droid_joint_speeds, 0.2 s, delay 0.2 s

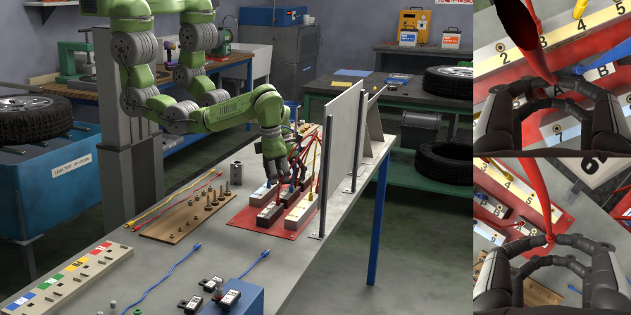R joints 3 4 61 48 57 -135 102, 588 -201 157, 13 10 -99, 61 -79 0, 9, tips 17 -13 131, 18 12 131, -18 6 129, -18 -4 130. L joints -15 -20 67 51 31 -93 109, 544 56 44, 31 -14 -94, -41 -91 0, 9, tips 19 13 131, 18 -12 131, -18 -5 130, -18 5 130. Torso joints 799. Base. Camera 1089 -1479 720, -42 84 -34, 89 45 1

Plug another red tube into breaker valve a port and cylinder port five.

[0.00, -0.01, 0.01, 0.00, 0.00, 0.00, 0.00, 1.00, 0.000, 0.000, 0.000, 0.000, 0.000, 0.000, 0.000, 0.000, 0.000, 0.000, 0.000, 0.000, -0.03, 0.50, -0.05, -0.55, 0.17, -0.52, 0.29, 1.00, 0.003, -0.016, -0.015, 0.000, 0.024, -0.028, 0.000, 0.025, -0.025, 0.000, -0.023, -0.025, 0.000, 0.000, 0.000, 0.00]
